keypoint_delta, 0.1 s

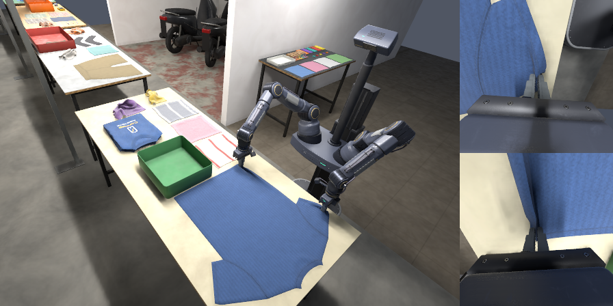R 146 1027 1121, 0 100 0, -77 0 -64, 5. L 568 1025 810, 0 100 0, 77 0 64, 6. Base. Camera 1045, 5 64 76, 100 -8 0

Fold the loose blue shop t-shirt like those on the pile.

R502486502497500497504500503 L501487502503499503497499497 B500500500
